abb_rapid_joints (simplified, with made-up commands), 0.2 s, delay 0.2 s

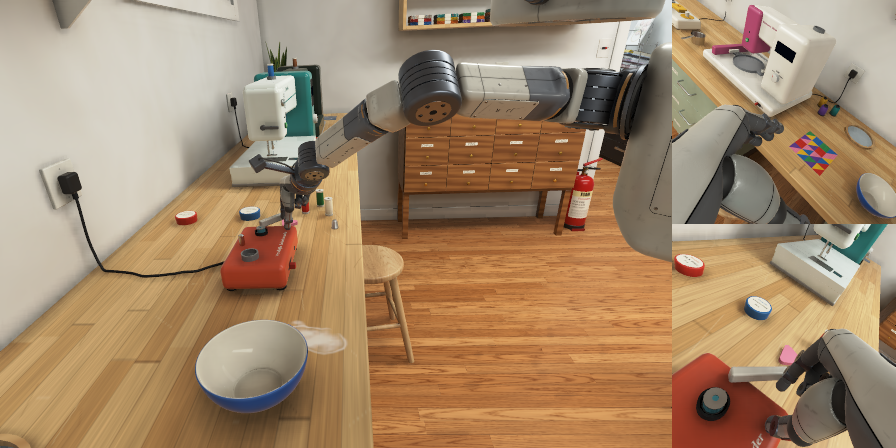R joints 101 29 127 67 0 21 -87, 312 -694 82, 11 -26 -96, -51 -84 17, 16, tips 10 22 126, 15 62 125, 6 44 74, -10 40 66, -22 39 60. L joints 61 42 -19 126 65 -89 93, 445 80 377, 21 -79 -57, -97 -26 1, 96, tips 15 12 123, 21 -106 124, 4 -106 125, -13 -107 122, -28 -104 102. Torso joints 599. Camera 788 16 445, -61 -68 -42, -73 68 -4
T_ROB_R: MoveAbsJ [101.0,28.7,127.4,66.7,0.0,20.8,-87.5], v10, fine, tool0;
T_ROB_R: g_MoveTo 15.7;
T_ROB_R: Set_thumb [9.9,22.1,126.0];
T_ROB_R: Set_index [15.3,62.0,125.4];
T_ROB_R: Set_middle [6.4,43.5,74.5];
T_ROB_R: Set_ring [-9.5,40.0,65.8];
T_ROB_R: Set_little [-21.5,38.8,59.8];
T_ROB_L: MoveAbsJ [61.2,42.0,-19.0,126.5,64.8,-89.0,92.9], v10, fine, tool0;
T_ROB_L: g_MoveTo 96.0;
T_ROB_L: Set_thumb [15.0,12.0,123.1];
T_ROB_L: Set_index [21.1,-105.6,124.2];
T_ROB_L: Set_middle [4.0,-106.2,125.3];
T_ROB_L: Set_ring [-12.6,-106.9,121.5];
T_ROB_L: Set_little [-28.2,-104.4,102.2];
Set_torso [598.7];

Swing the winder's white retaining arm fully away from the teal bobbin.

T_ROB_R: MoveAbsJ [105.9,27.5,126.5,71.1,-1.2,18.9,-90.0], v100, fine, tool0;
T_ROB_R: g_MoveTo 18.1;
T_ROB_R: Set_thumb [15.4,23.8,124.3];
T_ROB_R: Set_index [15.3,69.0,125.4];
T_ROB_R: Set_middle [6.3,42.9,74.0];
T_ROB_R: Set_ring [-9.5,40.0,65.9];
T_ROB_R: Set_little [-20.5,38.6,59.3];
T_ROB_L: MoveAbsJ [61.2,42.0,-19.0,126.6,64.8,-89.0,92.9], v10, fine, tool0;
